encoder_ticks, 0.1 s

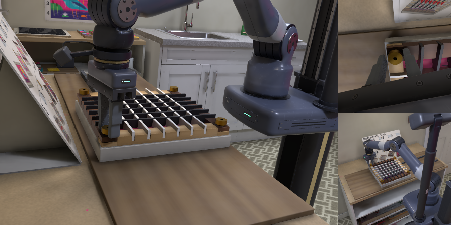R joints -26 63 42 0 75 11, 627 277 79, 1 0 -100, 27 -96 1, 33. Torso joints 534. Base. Camera 740 858 329, -35 -87 -34, -94 34 9
1751,2768,2521,2044,2899,2168,33,534,0,0,2048

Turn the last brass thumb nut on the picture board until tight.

1752,2767,2523,2045,2898,1854,33,534,0,0,2048
